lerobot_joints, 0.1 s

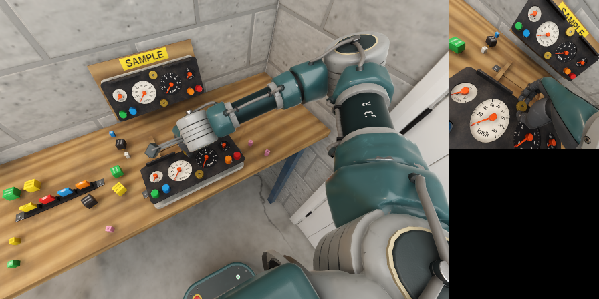R joints 91 44 -113 123 39 -67 91, 491 -79 65, 0 -1 -100, 100 6 0, 18, tips 14 31 124, 24 63 125, 6 63 125, -10 43 56, -22 41 51. Torso joints 724. Base. Camera 118 -35 584, 52 -24 -82, -43 -90 0
{"j1.pos": 90.6, "j2.pos": 44.4, "j3.pos": -112.7, "j4.pos": 122.6, "j5.pos": 38.6, "j6.pos": -67.4, "j7.pos": 90.8, "grip.pos": 18, "thumb_x.pos": 14.0, "thumb_y.pos": 30.7, "thumb_z.pos": 124.0, "index_x.pos": 23.9, "index_y.pos": 63.2, "index_z.pos": 124.9, "middle_x.pos": 5.9, "middle_y.pos": 63.4, "middle_z.pos": 125.1, "ring_x.pos": -10.0, "ring_y.pos": 43.3, "ring_z.pos": 55.6, "little_x.pos": -21.7, "little_y.pos": 41.4, "little_z.pos": 51.0, "t1.pos": 723.6, "forward.pos": 0.0, "left.pos": 0.0, "turn_left.pos": 0.0}

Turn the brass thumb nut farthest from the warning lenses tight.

{"j1.pos": 86.5, "j2.pos": 35.8, "j3.pos": -108.0, "j4.pos": 118.9, "j5.pos": 43.1, "j6.pos": -88.8, "j7.pos": 114.5, "grip.pos": 3, "thumb_x.pos": 15.9, "thumb_y.pos": 42.1, "thumb_z.pos": 120.4, "index_x.pos": 22.9, "index_y.pos": 57.7, "index_z.pos": 123.4, "middle_x.pos": 5.9, "middle_y.pos": 58.0, "middle_z.pos": 123.3, "ring_x.pos": -10.3, "ring_y.pos": 42.8, "ring_z.pos": 55.7, "little_x.pos": -21.3, "little_y.pos": 41.4, "little_z.pos": 51.1, "t1.pos": 727.5, "forward.pos": 0.1, "left.pos": 0.0, "turn_left.pos": 0.0}
